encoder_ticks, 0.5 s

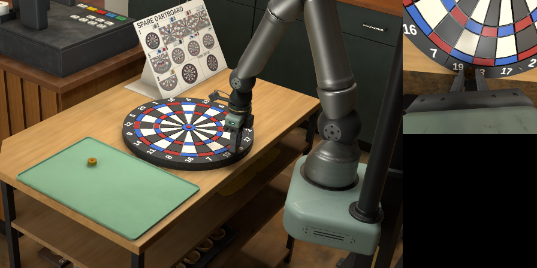R joints 17 15 -2 143 2 22 -11, 331 -95 52, 0 0 -100, -15 -99 0, 25. Torso joints 488. Base. Camera 76 1518 1029, 19 -84 -50, -96 -26 7
2236,2222,2028,3670,2065,2302,1923,25,488,0,0,2048

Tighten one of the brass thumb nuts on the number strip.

2065,2229,1844,3668,2197,2310,2554,17,488,0,0,2048
